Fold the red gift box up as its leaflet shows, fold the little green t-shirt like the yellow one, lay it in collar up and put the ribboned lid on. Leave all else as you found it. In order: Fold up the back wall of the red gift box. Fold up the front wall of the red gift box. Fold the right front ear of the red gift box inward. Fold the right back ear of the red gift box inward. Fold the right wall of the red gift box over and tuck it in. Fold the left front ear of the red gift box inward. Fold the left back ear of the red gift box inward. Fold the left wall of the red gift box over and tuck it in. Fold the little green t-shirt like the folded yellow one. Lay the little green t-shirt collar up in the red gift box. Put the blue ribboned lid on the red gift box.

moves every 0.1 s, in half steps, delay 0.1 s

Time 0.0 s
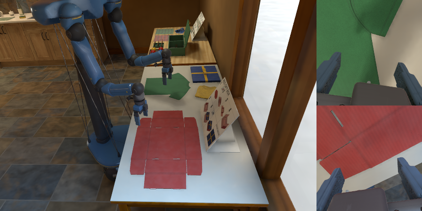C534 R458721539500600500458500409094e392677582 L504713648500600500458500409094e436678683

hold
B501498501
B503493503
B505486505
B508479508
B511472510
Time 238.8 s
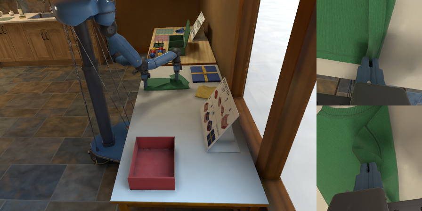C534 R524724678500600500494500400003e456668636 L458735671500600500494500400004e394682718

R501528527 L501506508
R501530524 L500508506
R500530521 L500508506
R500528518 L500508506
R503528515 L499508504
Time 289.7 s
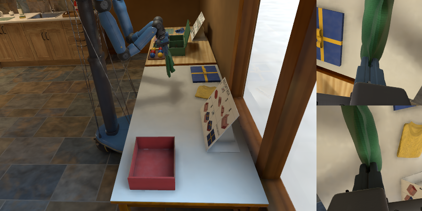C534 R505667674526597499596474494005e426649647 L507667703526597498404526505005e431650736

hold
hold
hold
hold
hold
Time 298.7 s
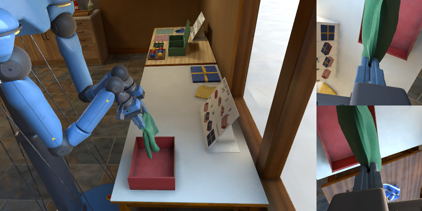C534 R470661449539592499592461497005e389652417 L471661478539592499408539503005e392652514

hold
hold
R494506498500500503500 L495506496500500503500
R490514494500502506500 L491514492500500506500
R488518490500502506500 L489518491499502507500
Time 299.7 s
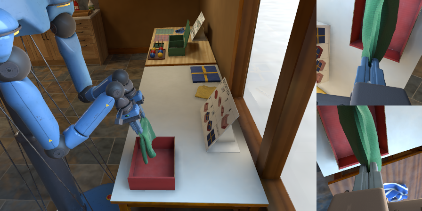C534 R466667446532595499595468496005e387652415 L468667475532595499405532504005e391652514

R490520497501502508500 L491520498501500508500
R491520498501500508500 L491520498501500508500
R491522498501500508500 L491522498501500508500
R491522498499500507500 L493522499499500507500
R492522501499500507500 L493522502499500507500
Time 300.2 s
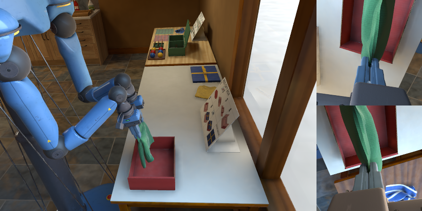C534 R464673446524597499597476495005e386652414 L465673474525597499403525505005e391652514

R492524504501500508500 L493524502501500508500
R493524502501500508500 L492524501501500508500
R493524499501500508500 L492524501501500508500
R493524499502500510500 L494524500501500508500
R493526499502500510500 L494526500501500511500
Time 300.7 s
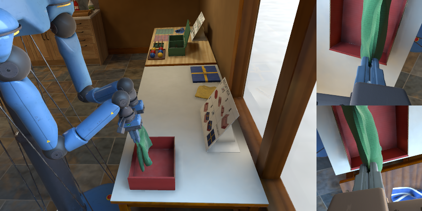C534 R462679446517599499598483495005e385652414 L463679474517599499402517505005e391652515

R494526500501500508500 L493526499501500511500
R494528500499500510500 L493528499501500508500
R494528500499500510500 L493528502501500508500
R494526500501500508500 L493526502499500510500
R494516500500500506500 L497516500
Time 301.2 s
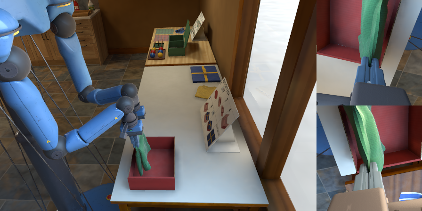C534 R460687446508600499600492495005e386652414 L461687474508600500400508505005e391652515

hold
hold
hold
hold
hold
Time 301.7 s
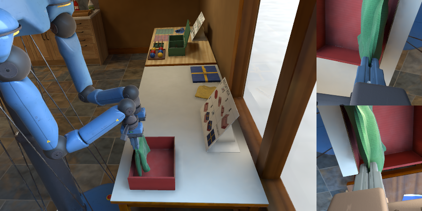C534 R459689446505600500600494495005e386652414 L461689474506600499400506505005e392652515

R502498501 L499500502
hold
hold
hold
hold
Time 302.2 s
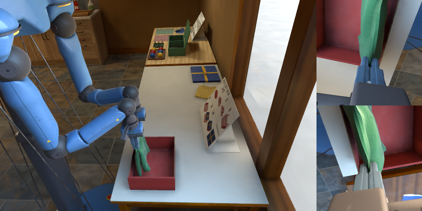C534 R460689446505600500600495495005e386652414 L461689475506600499400506505005e392652515

hold
hold
hold
hold
hold
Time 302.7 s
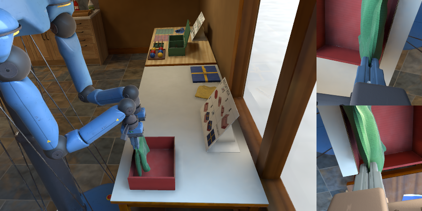C534 R460689446506600500600494495005e386652414 L461689475506600499400506505005e392652515

R492502501500500506500 L493500502502500504500
R486504501501500508500 L486504501502500507500
R487506500499500507500 L486506501501500508500
R488508498499500507500 L489508501501500508500
R492508501501500508500 L493508502501500508500
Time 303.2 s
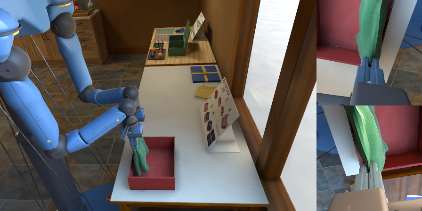C534 R458690446501600500600499495005e386652414 L459690475501600500400501505005e392652515

R494510500501500508500 L496510502501500508500
R500512500501500508500 L500512500499500507500
R504514498502500507500 L503514500499500507500
R508516499502500507500 L507516498501500508500
R510518501499500507500 L511518499501500508500
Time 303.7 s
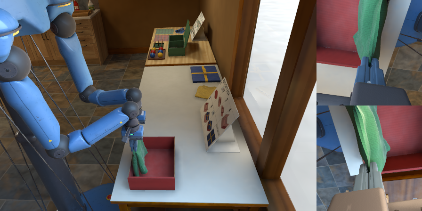C534 R457693446494600501600506495005e388652415 L458693475494600500400494505005e394652514

R511518499499500507500 L513518500501500508500
R514518499501500508500 L513518500499500507500
R514518499501500508500 L514520499500500506500
R517520499501500508500 L516520500501500508500
R517520499501500508500 L518518500502500510500
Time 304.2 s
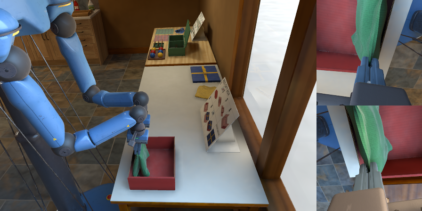C534 R460699446487599501599514495005e394651417 L462699475487599501401487505005e399651511

R520520498499502510500 L520520498501500508500
R520520498499500510500 L520520498501500508500
R521520500501500508500 L521520500501500508500
R521520500501500508500 L521520500501500508500
R523520498501500508500 L521520500501498508500
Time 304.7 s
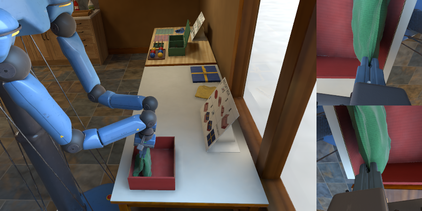C534 R466705446478598501597522495005e403649419 L467705474478598502403478505005e408648508

R523518498501500508500 L521518500501498508500
R521518500499500507500 L523518498499500507500
R521518500500500506500 L523520498499500507500
R520518498500500506500 L521518500500500506500
R514510499 L513510500500500503500
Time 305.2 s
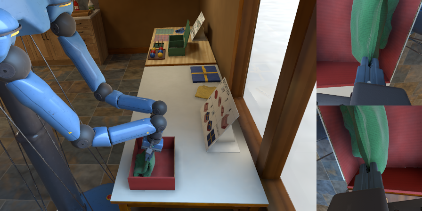C534 R472710445471596502595529495005e413646421 L473710474470596501405470505005e418645505

hold
hold
hold
hold
hold
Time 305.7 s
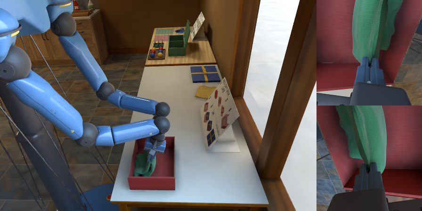C534 R473712445470595502595531495005e415645422 L475712474469595501405469505005e420643504

hold
R501502498 L503500500
R511508499 L511506499
R523512498500500497500 L521514500500500497500
R527516499 L527516499501500496500
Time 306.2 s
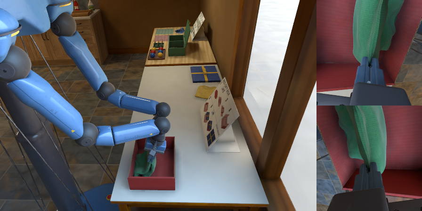C534 R474712445469595502595531495005e417644422 L476712474469595501405469505005e421643504

R527516499501500496500 L530516499501500496500
R525516498500500494500 L527516499500500494500
R525516498500500494500 L524516499500500494500
R524518499500500494500 L521518500500500494500
R524518499499500492500 L524518499500500494500
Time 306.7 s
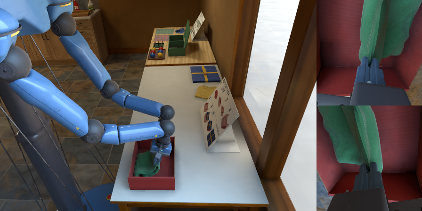C534 R482717445473596501596527495005e423641423 L483717474474596502404474505005e427640502

R523518498499500492500 L524518499499500492500
R525518498499500492500 L525518498499500492500
R523518498499500492500 L523520498499500492500
R520518498499500492500 L521518500499500492500
R520518498499500492500 L518516500501500490500
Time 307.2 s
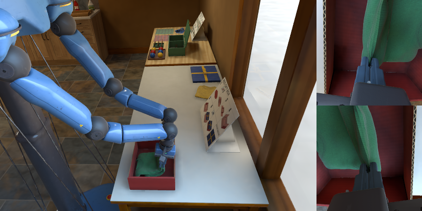C534 R488723444480598501598520495005e427638424 L490723473480598501402480505005e432636500

R518518500499500492500 L517516499501500490500
R516516500499500492500 L515516497499500492500
R514514499499500492500 L516516500499500492500
R514514499501500490500 L513516500499500492500
R514516499501500490500 L511516499499500492500
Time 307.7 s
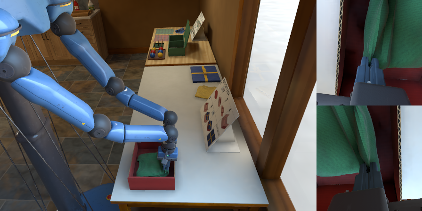C534 R493727444488599500599512495005e430637425 L495727473488599501401488505005e435634499

R511516499499500492500 L511514499499500492500
R511514499499500492500 L511512499499500492500
R508514499499500492500 L510514501499500492500
R506512500499500492500 L508512499501500493500
R503506500 L504506501501500496500
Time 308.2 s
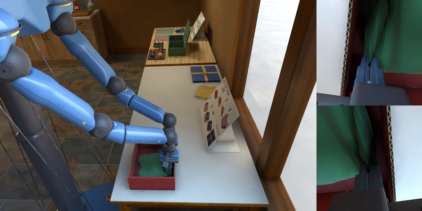C534 R497732444496600500600504495005e430636425 L498732473496600500400496505005e436633499

hold
hold
R500500500 L500500500
hold
hold
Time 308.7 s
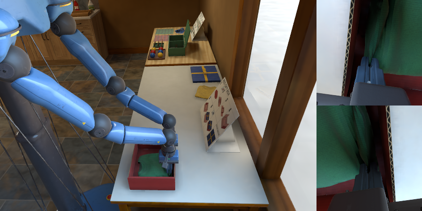C534 R497733444498600500600502495005e430636425 L498733473498600500400498505005e436633498

R500504500500500497500 L500504500500500497500
R500506500 L500506500
R498506499500500497500 L498506499500500497500
R500502500500500497510 L500502500500500497510
R500502500500500500505 L499502502501500498505
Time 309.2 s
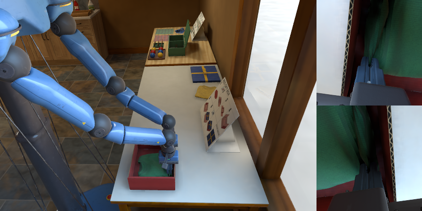C534 R497734444499600500600501495005e430636425 L499734473499600500400499505005e436633498

R500500500
hold
hold
hold
R500498500500500500509 L500498500498500499510
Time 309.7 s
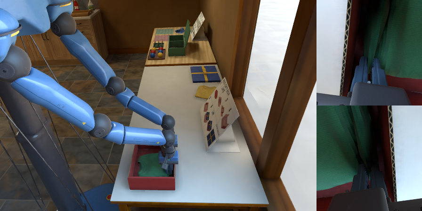C534 R497734444499600500600501495009e430636425 L498734473500600501400500505010e435634498

hold
hold
hold
hold
hold
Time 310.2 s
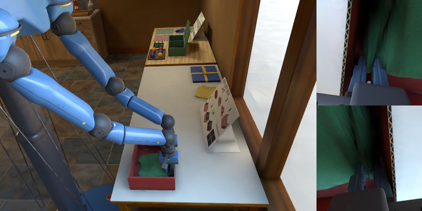C534 R497734444499600500600501495018e430636425 L498734473500600500400500505019e435634499

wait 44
L500498500
R499494502 L500494500
R499490502 L498490499
R500484500 L497484500
R498476499 L500476500
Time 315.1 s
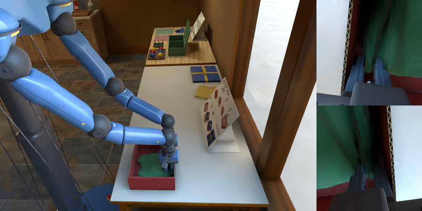C534 R497732444499600500600501495018e429637425 L498732473500600500400500505020e433635499

R498468499 L500468500
R497462500 L497462500
R499456502 L497456500
R497454500 L497454500
R500454500 L498456499
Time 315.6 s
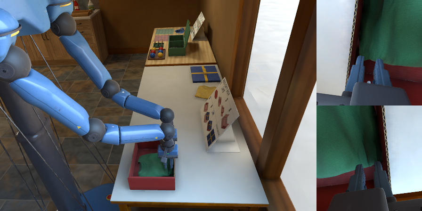C534 R497722444500600500600500495018e423641424 L498722473501600500400501505020e428639502

R497458500500500500503 L498458499502500501503
R494460500 L494460500
R490464499500500500509 L490464502500500500508
R484466500 L483464501
R477464502500500500509 L477464502500500500513
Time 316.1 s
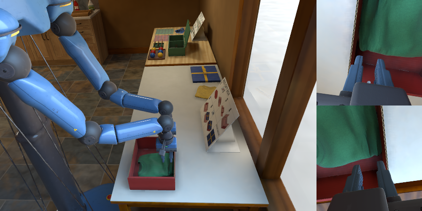C534 R495711444500600500600500495027e419643422 L497711473501600500400501505028e423642503

R469464503 L470466501
R466466503500500500511 L467466501499500502511
R462468502 L462466502
R459468502500500500512 L457468501502500501512
R456468502 L455470501
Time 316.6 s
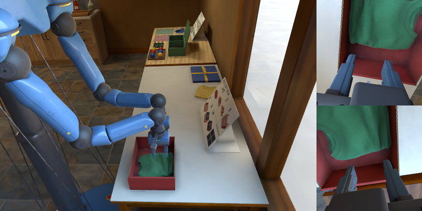C534 R486702445500600500600500495054e411647421 L487702474500600500400500505054e415646506

R456470502 L459470502500500500500
R473482501 L473482501
hold
hold
hold
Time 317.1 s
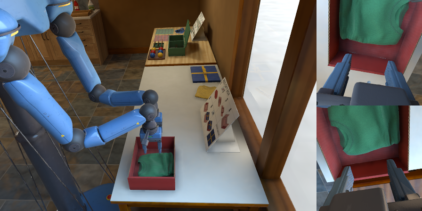C534 R479697445501600500600499495060e404649419 L480697474500600500400500505060e408648508

L502500501
hold
R497498500 B500502499
B499505498
B498508497
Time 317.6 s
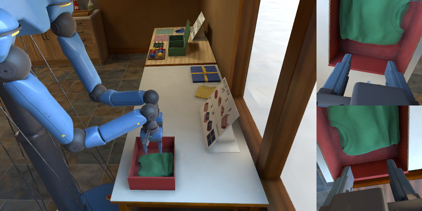C534 R479697445500600500600500495060e404649420 L480697474500600500400500505060e409648508

B497511496
B497515494
B496518493
B495521492
B494523491
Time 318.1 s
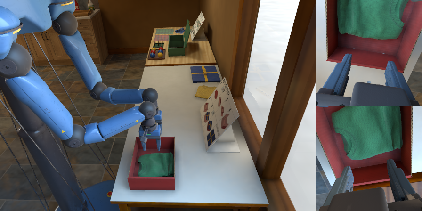C534 R477697450500600500600500493060e402649426 L479697479500600500400500507060e408648514

B494526489
B494529488
B493532487
B492535486
B492538485
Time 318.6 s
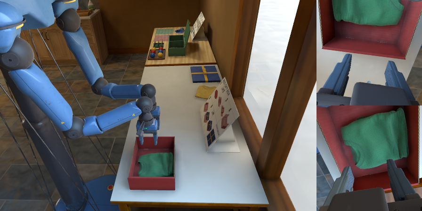C534 R473697461500600500599500488060e397649439 L477697490500600500401500512060e407648527

B491540484
B491542483
B490544482
B490546481
B490548481
